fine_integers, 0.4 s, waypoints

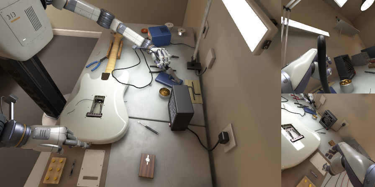R 498 -377 186, 0 1 -100, 87 50 0, 27, tips 14 27 124, 22 69 127, 4 67 126, -14 124 114, -22 42 51. L 713 166 125, 50 -78 -37, -44 15 -89, 10, tips 13 -36 122, 24 -62 125, 3 -60 125, -13 -70 121, -30 -59 109. Base. Camera 806 -482 716, -19 58 -79, 95 31 0
49846,-37698,18631,-15714,-27176,-102,2656,1359,2672,12381,2177,6938,12663,448,6718,12565,-1404,12352,11435,-2167,4209,5056,71308,16618,12476,-10352,22609,-16641,970,1349,-3637,12175,2380,-6224,12547,303,-5989,12481,-1254,-7018,12118,-3035,-5943,10933,0,0,0

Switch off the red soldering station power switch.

49817,-37704,18651,-15733,-27162,-94,2657,1347,2684,12380,2214,6969,12663,461,6718,12564,-1401,12333,11461,-2145,4165,5089,71262,16619,12512,-10349,22612,-16643,5000,1439,-1439,12383,2187,-7911,12602,350,-7829,12529,-1246,-7914,12151,-2733,-8047,10878,3,-5,-2
